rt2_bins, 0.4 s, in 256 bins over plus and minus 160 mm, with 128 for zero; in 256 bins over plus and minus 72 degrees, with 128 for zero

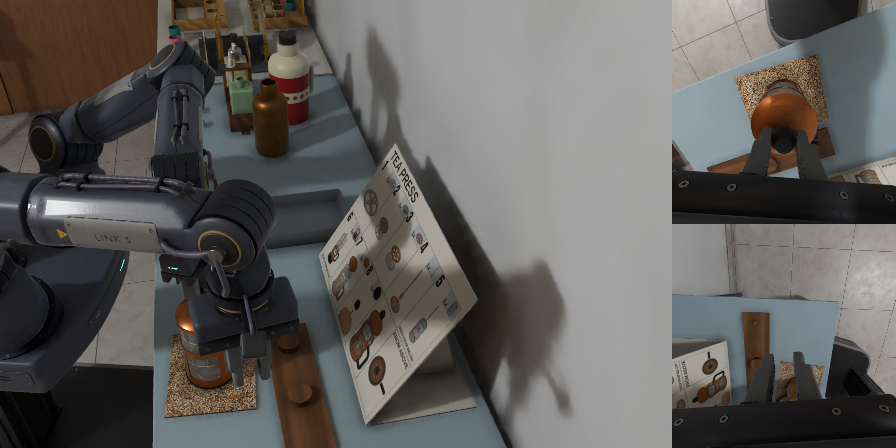R 536 -403 299, 0 0 -100, -92 -39 0, 20. L 409 -174 187, 0 0 -100, 18 98 0, 25. Base. Camera 657 -877 912, -4 78 -63, 100 6 1

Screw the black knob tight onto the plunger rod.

0 128 128 128 128 128 128 208 128 128 131 128 128 76 255 128 128 128
